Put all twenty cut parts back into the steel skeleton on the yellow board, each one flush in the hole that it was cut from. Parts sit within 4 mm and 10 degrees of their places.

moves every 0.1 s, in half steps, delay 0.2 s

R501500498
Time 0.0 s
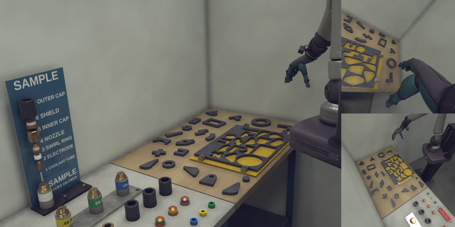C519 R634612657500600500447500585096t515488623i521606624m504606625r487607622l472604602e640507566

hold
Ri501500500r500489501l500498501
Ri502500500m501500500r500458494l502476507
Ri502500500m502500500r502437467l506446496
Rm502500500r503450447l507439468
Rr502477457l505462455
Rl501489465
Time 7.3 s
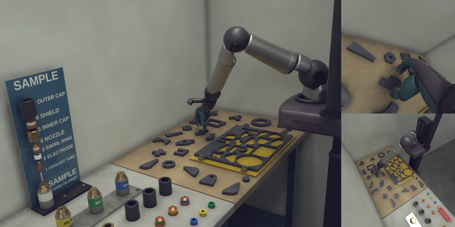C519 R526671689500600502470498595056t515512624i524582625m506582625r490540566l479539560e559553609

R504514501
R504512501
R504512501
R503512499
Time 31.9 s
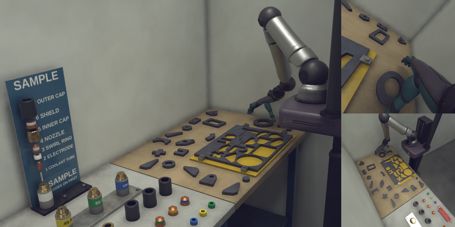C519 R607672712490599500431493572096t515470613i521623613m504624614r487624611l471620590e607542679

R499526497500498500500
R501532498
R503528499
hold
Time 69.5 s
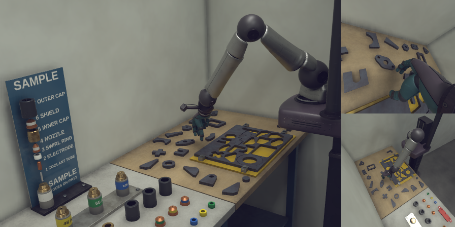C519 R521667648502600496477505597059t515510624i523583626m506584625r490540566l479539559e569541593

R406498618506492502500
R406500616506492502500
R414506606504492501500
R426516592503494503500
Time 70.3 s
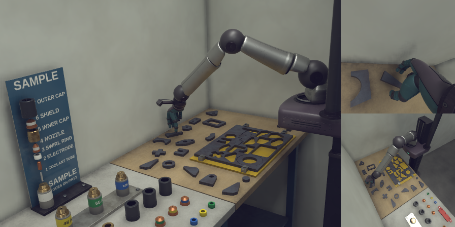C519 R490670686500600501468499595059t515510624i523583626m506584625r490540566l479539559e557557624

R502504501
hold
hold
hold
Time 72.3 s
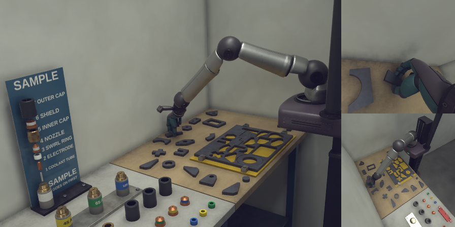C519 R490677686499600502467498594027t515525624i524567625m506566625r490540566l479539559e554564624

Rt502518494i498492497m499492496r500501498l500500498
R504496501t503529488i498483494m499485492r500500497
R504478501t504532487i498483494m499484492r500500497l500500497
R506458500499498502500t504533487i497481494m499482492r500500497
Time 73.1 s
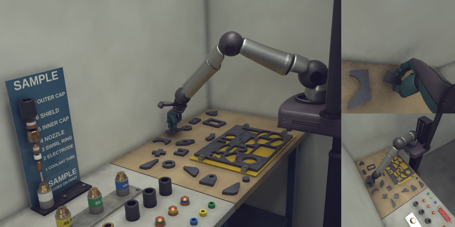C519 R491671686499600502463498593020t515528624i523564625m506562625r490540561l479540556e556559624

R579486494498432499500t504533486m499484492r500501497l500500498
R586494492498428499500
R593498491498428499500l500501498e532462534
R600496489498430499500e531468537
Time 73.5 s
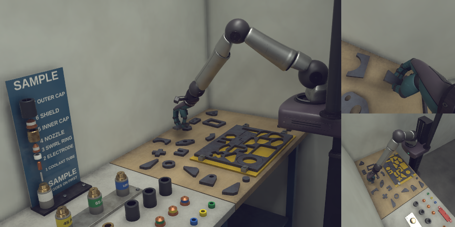C519 R502666686499600501434498575020t515528624i523564626m506562625r490541558l479541553e563547627

R606498487498430499500t503532487r499501499l500501499
R611498489498430499500
R618498489498430499500
R622498489498430499500r500502499l500500499
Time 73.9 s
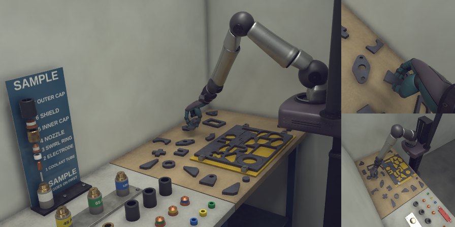C519 R516666684499600501411499546020t515528624i523564626m505562625r490541557l478542552e568541632

R629498487498428499500
R635498489499428497500
R644498488499428497500
R651498487499430497500
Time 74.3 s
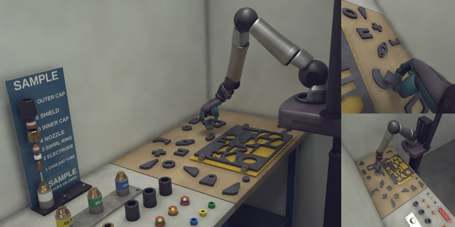C519 R539666681500600500400500501020t515528624i523564626m505562625r490543556l478542551e573538641

R657498487500430500500e521508551
R659500486500430500500e519512550
R650500489501432498500t502531488i499483494m500485493
R630502490499436497500
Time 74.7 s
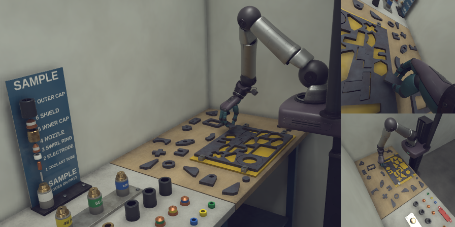C519 R561666679500600500406501465020t515528624i523564626m505562625r490543556l478542551e578538650

R595510493499448497500
R561516498501460498500
R530516501
R513508501501490498500
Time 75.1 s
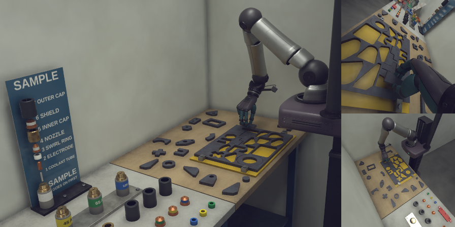C519 R584667677500600500428501431020t513528624i524563626m506562625r490543556l478542551e581540657

hold
Rt504530489i497485495
hold
Ri498485494
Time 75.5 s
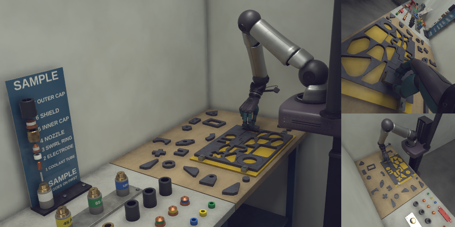C519 R587668677501600501433501426020t513528624i524563626m506562625r490543556l478542551e581542659

Rm500485493
hold
R501500498
hold
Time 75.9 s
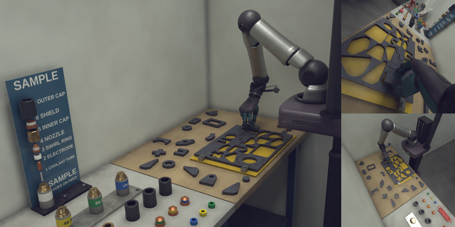C519 R587668677501600501433502426020t513527624i524563625m507562625r490543556l478542551e580542659

hold
Rt505531488i497486495
hold
hold
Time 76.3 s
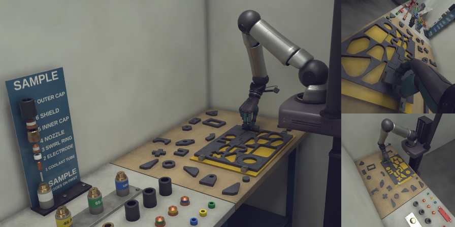C519 R587669677501600501433502426020t513527624i525562625m507562625r490543556l478542551e580542659

R501508498502506501500
R501516498502514501500
R501520498502514501500t506532488
R503518499
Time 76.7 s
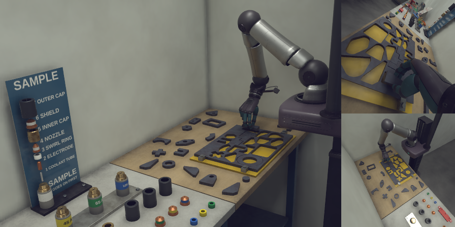C519 R586669677501600501431502427020t513527624i524563625m507562625r490543556l478542551e580542659

hold
R501504498
hold
hold
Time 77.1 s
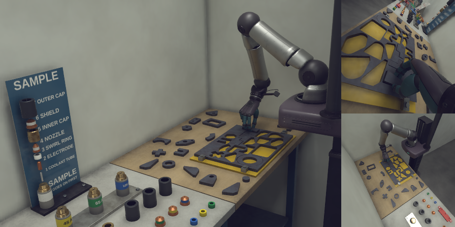C519 R586672677501600502428502431020t515527624i524563625m507562625r490543556l478542551e580544661

Rt502517496i499492498m499492497
Rt499500500i500500501m500499500
Rt500498500i500502500m500502500
R502498501t500497499i500505500m500505500
R499484504t501493499i500512500m500513500r500499502l500499501
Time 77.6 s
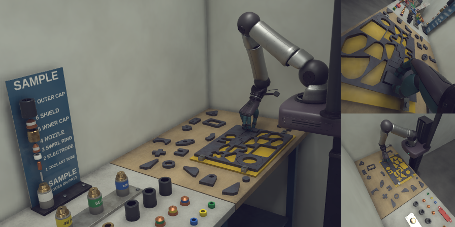C519 R586672677501600502428502431022t514525625i524562625m507562625r490543556l478542551e580544661

R489468513t501482500i501521500m500524500r500496504l501497503
R465462536t501472500i500532499m499525500r500499505l500499504
R442468563t500471499i499528500m499530500r500499503l501499503
R420482587499498502500m499522500r500501505l501500506
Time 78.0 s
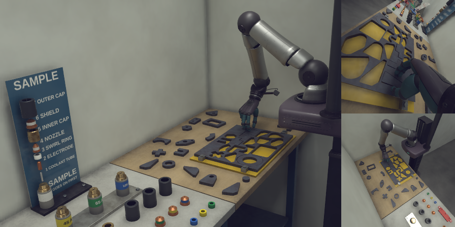C519 R586670677501600502428502431043t515517624i524575626m507575626r490542558l478540552e580543660

R409492598m500513499
R403498602497496501500i500503499
R403498602r500500502
R401498603499498502500r500499501
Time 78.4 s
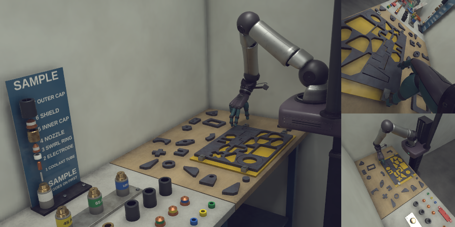C519 R576666688501600502428502430096t515489623i523603625m506605626r490541563l479539557e579545660

R403500602499498504500r500499501
R410508594r500499501
R422520581499498502500
R446530558499498502500
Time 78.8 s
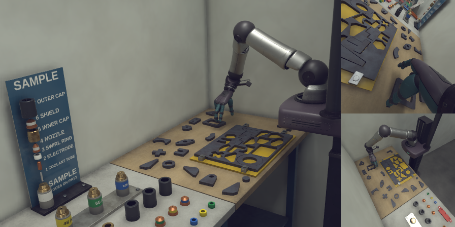C519 R557666708501600500429500429096t515488623i523604625m506606625r490541565l479539559e576555666

R470536534
R491528514
hold
hold
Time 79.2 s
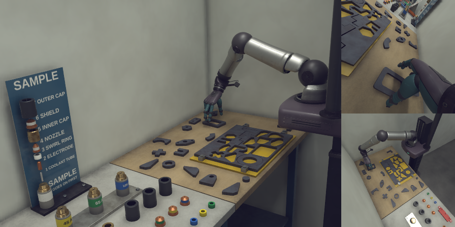C519 R546671719500600499430499428096t515488623i523604625m506606625r490540566l479539559e576568673

hold
R501522498502500501500t500505501i500494500m500493500
R501538498t500511501i500488500m500487500
Rt500513501i500488500m500487500
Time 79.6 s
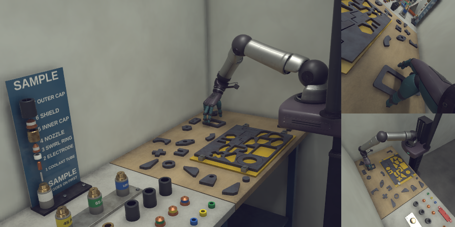C519 R545673720500600499430499428096t515488623i523604625m506606625r490540566l479540559e576570673

R500512500t500513500i500488500m500487500
Rt500511500i500494500m500495500
Rt500501500i500498500m500499500
R503496499t501515501i500493501m500494500r500500499l500500499
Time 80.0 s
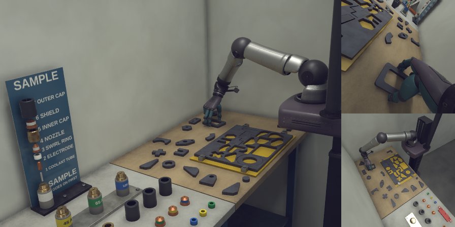C519 R545678720499600499431499428076t515501624i524591625m506592625r490540566l479540559e575573674

R503492499t502529499i499486501m500487499r500500497l500500497
R503478499t502540495i499480499m500482497
R505458493502498501500t502538495r500500497
R514440469502486501500i499480499m499482497r500500497l501501498
R528430438500474500500l501501498
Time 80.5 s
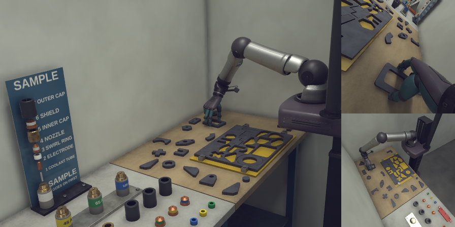C519 R545677720499600500431499428072t515503625i524590626m507591625r490540564l479540557e576572674

R542448402500456500500r500500497l501501498
R553468379500446500500r500500497l500500498
R560488365500438500500
R562494359500436500500t503538495i498480499r500501498l500500498
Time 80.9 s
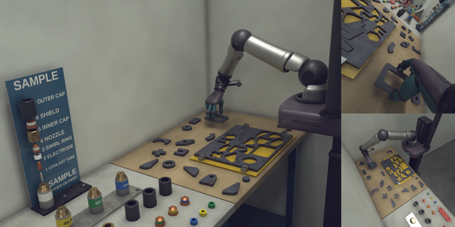C519 R549667712499600500440500420072t514503625i524590625m506590625r490540560l479541555e574562668

R565496358499434497500
R565498358499434497500e486452424
R565498358499434497500r499501499l500501499
R565498358500434500500
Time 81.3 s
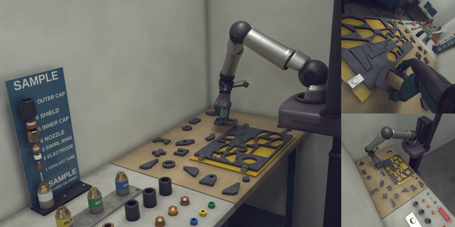C519 R559666689499600501473500404072t515503625i523590625m506590625r490541558l479541552e570552655

R565496358500434500500
R564496360500434500500r500501499
R564496360498434499500
R564496360499434497500
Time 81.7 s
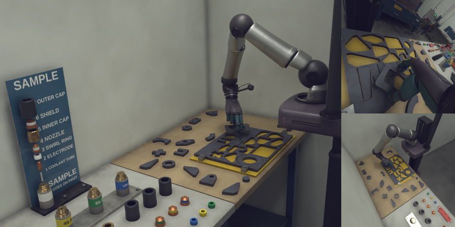C519 R569666665499600501511501401072t515503625i523590625m506590625r490542557l478542552e569543641

R566496360501434498500
R564496362500436500500
R559498373500438500500
R554504388498442499500
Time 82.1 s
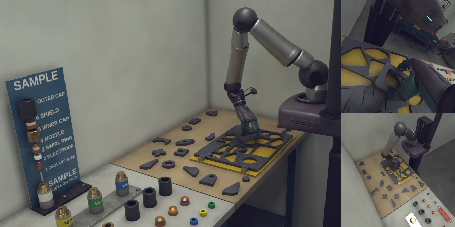C519 R579666641499600500548501412072t515503625i523590625m506590625r490542556l478542551e570536625

R541514421500452500500
R525520452500464500500
R512518479500480500500
R505508491498490499500
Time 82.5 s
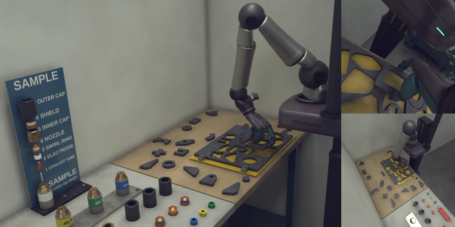C519 R588668621499600500575501434072t515503625i523590625m506590625r490542556l478542551e573533610

hold
hold
R503502503500502500500
R503508503
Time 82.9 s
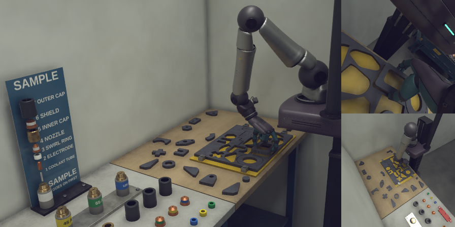C519 R589670618499600500581501441072t515503625i523590625m506590625r490542556l478542551e572535607

R503512503
R501510503
hold
hold
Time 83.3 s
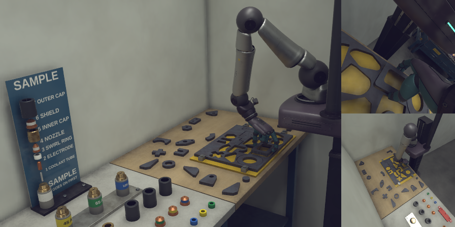C519 R589672618499600500580500440072t515503625i523590625m506590625r490542556l478542551e570536608

hold
R502500501t500519499i500490500m500491499
R502498501t499500500i500499500m500499500
Rt500498500i500502500m500502500
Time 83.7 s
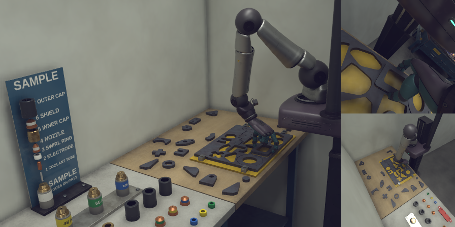C519 R589672618500600500580500440072t515503625i523590625m506590625r490542556l478542551e570537608

R502496501t500497500i500504500m500504500
R497482501t501495500i500507500m500507500r500499502l500499501
R486466503502502501500r500499504l500498504
R452462507500514500500l500499503
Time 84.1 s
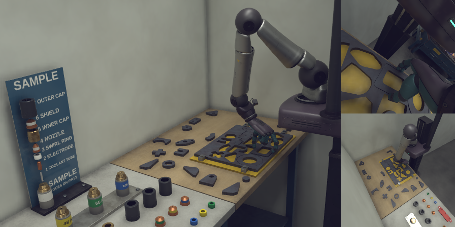C519 R589672618500600500580500440076t514501625i523592625m506592625r490542556l478542551e570537608

R414470512500530500500r500499506l501498503
R380484518500548500500l501499504
R357494522500560500500r500499505
R347498525500568500500r500500502l500501503
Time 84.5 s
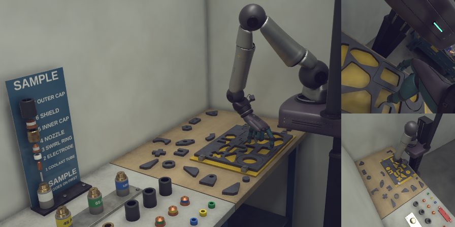C519 R582667619499600500576501435086t515496625i523597625m506597625r490541561l478540555e573533607

R345500524500570500500r500500502l500500502
R345498524499570502500
R346498522497570501500
R343498524497572501500
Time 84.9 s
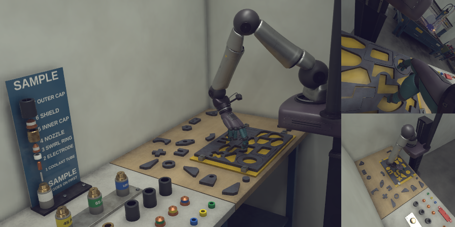C519 R560666623500600501552500414086t515496625i523597625m506597625r490540565l479539559e568538612

R343500524499572502500
R343500524499572502500
R346502522499572502500
R359508521499570502500
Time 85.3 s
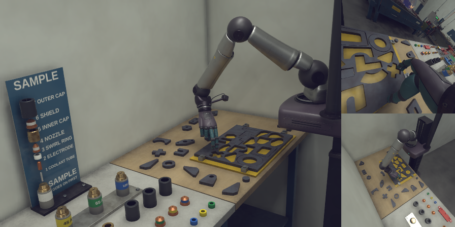C519 R530666627501600500508500400086t515496625i523597625m506597625r490540566l479539560e563546617

R381518519499566502500
R420530512499554502500e484534515
R457536507501540503500
R484528502501524503500
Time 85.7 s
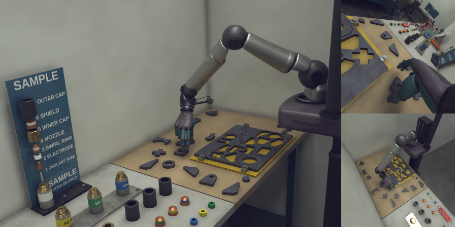C519 R506667631501600499468500405086t515496625i523597625m506597625r490540566l479539560e558553620

hold
R502504501
hold
hold
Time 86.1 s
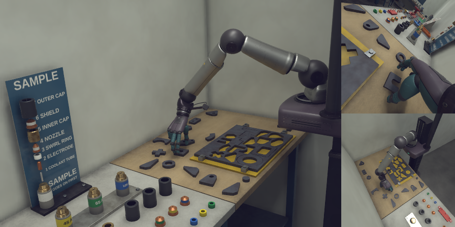C519 R500672632500600499452500413086t515496625i523597625m506597625r490540566l479539560e557556621

R502520501499500502500t500511500i500488500m500487501
R502536501
R502534501t500510500i500489500m500488500
R502514501t500510500i500489500m500488500
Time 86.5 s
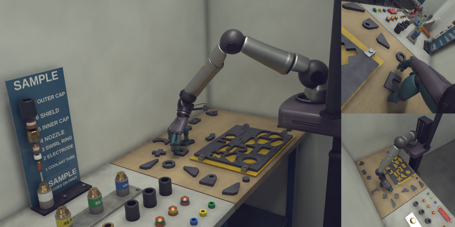C519 R500674632500600499451499413074t515502625i523590626m506591626r490540566l479539560e557557621

R503500499t500510500i500488500m500488500
Rt500510500m500495500
Rt500498500i500500499
Rt501512499i500495499m500494498r500500498l500500499
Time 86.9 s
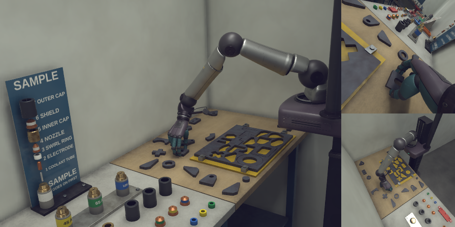C519 R500677632499600499451499413052t515512625i523578626m506578626r490540566l479539560e556560622

Rt502527495i499488498m500487496r500500497l501500497
R502494501t503537491i498483497m500483494
R502478501t502535491r500500497l501501497
R507458503t502536490i498480496m499480494r500500497l501501497
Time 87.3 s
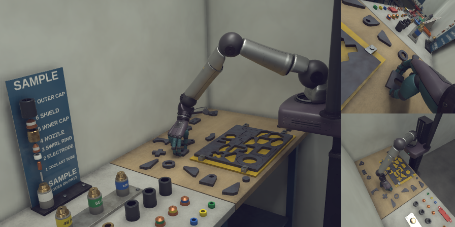C519 R500677632499600499451499413049t516513625i524577625m506577625r490540564l479539558e556560622

R532440510t502536490r500500497
R563434520500502500500r500500497l500500498
R595450532500506500500t502534491i499482496m500482494r500500497l500500498
R614472539500508500500t502532492i499483497m500483495l500500498
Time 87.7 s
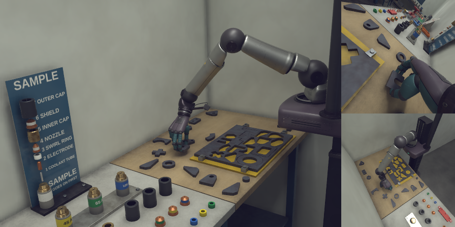C519 R502671633499600499451499413048t516513625i523576625m506576625r490540561l479540554e557556622

R625490543500508500500t501530493i499485497m500484495r500501498l500501498
R627496542501508498500t501528494i499486497m500485496
R627498542501508498500t501527495
R627498542501508498500t501526495i499487498m500486497r499501499l500501499
